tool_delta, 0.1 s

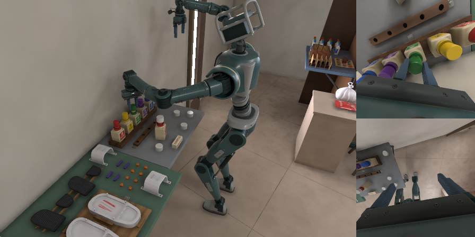R 14 522 1763, 0 100 0, 42 0 91, 110. L -272 831 1288, 0 100 0, -87 0 -50, 33. Base. Camera 985, 1 58 81, 100 -1 0

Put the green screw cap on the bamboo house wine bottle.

R500500500 L500501503500500557467 B500500500
